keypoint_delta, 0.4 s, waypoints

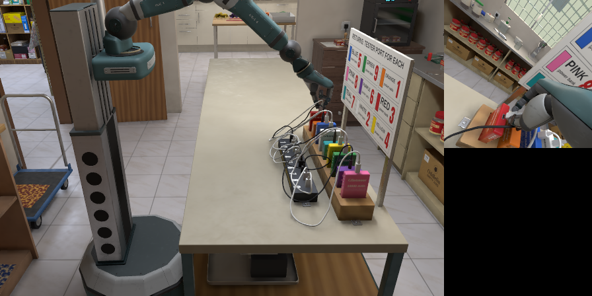R 362 482 1292, 7 100 2, 98 -6 -21, 1, tips 13 35 125, 17 57 126, 7 45 63. Base. Camera 639, -1 45 89, 100 1 0

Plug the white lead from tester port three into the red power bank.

R500503499506500502497500504t502509497i500491497m500499502 B500500500
